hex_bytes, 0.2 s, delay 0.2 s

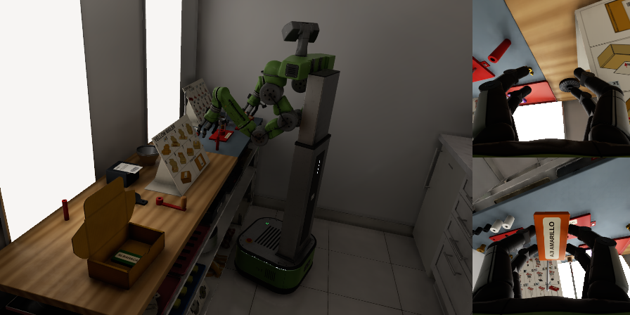R 130 676 2245, -31 93 19, -53 0 -85, 44, tips 18 -29 146, 18 32 146, -18 31 146, -18 -30 146. L -114 696 1915, -29 94 18, -53 0 -85, 70, tips 19 43 147, 18 -43 146, -18 -43 147, -18 43 146. Base. Camera 848, 3 40 92, 100 -8 0

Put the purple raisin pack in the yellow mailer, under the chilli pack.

800800800800800800C4280080080080080080080080080080080080080080080080080080070F8008008008008008008008008008008008008008007DF
